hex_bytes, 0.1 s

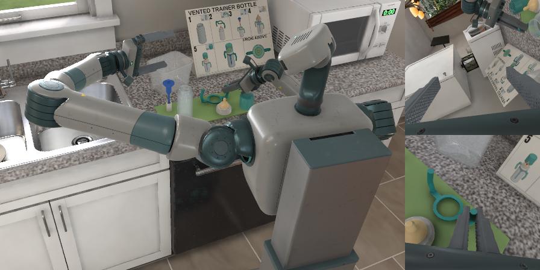R 134 954 1510, -60 63 49, 53 -14 84, 11. L -102 692 1336, 79 6 61, -22 96 19, 128. Base. Camera 1008, 2 62 78, 100 -3 0

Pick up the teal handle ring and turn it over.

89E80C77D835801819FFD803801826800800800220800800800
